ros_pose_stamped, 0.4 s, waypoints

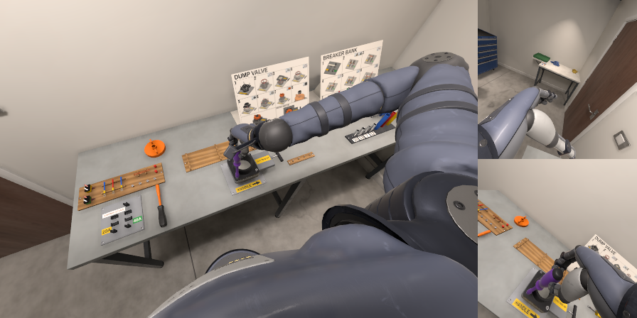R 435 -157 1126, 7 7 -99, 99 12 8, 20, tips 15 29 124, 23 65 125, 6 63 125, -11 43 56, -22 42 51. L 396 403 1464, 74 40 -54, 48 -88 0, 96, tips 15 12 123, 21 -106 124, 4 -106 125, -13 -107 122, -28 -104 102. Base. Head -22 57. Camera 112 -27 1614, 50 -20 -84, -38 -92 0
right_pose: {position: {x: 0.4347, y: -0.1565, z: 1.1261}, orientation: {x: 0.660, y: 0.750, z: 0.052, w: 0.003}}
right_gripper: {position: 0.0204}
right_thumb: {thumb_x: 0.0146, thumb_y: 0.0289, thumb_z: 0.1238}
right_index: {index_x: 0.0233, index_y: 0.0655, index_z: 0.1252}
right_middle: {middle_x: 0.0060, middle_y: 0.0631, middle_z: 0.1249}
right_ring: {ring_x: -0.0105, ring_y: 0.0427, ring_z: 0.0564}
right_little: {little_x: -0.0222, little_y: 0.0416, little_z: 0.0511}
left_pose: {position: {x: 0.3955, y: 0.4030, z: 1.4637}, orientation: {x: -0.850, y: -0.217, z: -0.465, w: 0.119}}
left_gripper: {position: 0.0960}
left_thumb: {thumb_x: 0.0151, thumb_y: 0.0120, thumb_z: 0.1231}
left_index: {index_x: 0.0211, index_y: -0.1057, index_z: 0.1242}
left_middle: {middle_x: 0.0040, middle_y: -0.1062, middle_z: 0.1253}
left_ring: {ring_x: -0.0125, ring_y: -0.1069, ring_z: 0.1215}
left_little: {little_x: -0.0281, little_y: -0.1044, little_z: 0.1022}
base: {forward: 0.0000, left: 0.0000, turn_left: 0.000}
head: {pan: -0.390, tilt: 1.000}

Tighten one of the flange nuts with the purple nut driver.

right_pose: {position: {x: 0.4323, y: -0.1529, z: 1.1210}, orientation: {x: 0.917, y: 0.395, z: 0.044, w: 0.022}}
right_gripper: {position: 0.0063}
right_thumb: {thumb_x: 0.0186, thumb_y: 0.0546, thumb_z: 0.1148}
right_index: {index_x: 0.0205, index_y: 0.0466, index_z: 0.1182}
right_middle: {middle_x: 0.0057, middle_y: 0.0549, middle_z: 0.1219}
right_ring: {ring_x: -0.0098, ring_y: 0.0421, ring_z: 0.0576}
right_little: {little_x: -0.0218, little_y: 0.0416, little_z: 0.0510}
left_pose: {position: {x: 0.3981, y: 0.4038, z: 1.4631}, orientation: {x: -0.850, y: -0.217, z: -0.465, w: 0.119}}
base: {forward: 0.0000, left: 0.0000, turn_left: -0.001}
head: {pan: -0.388, tilt: 0.998}
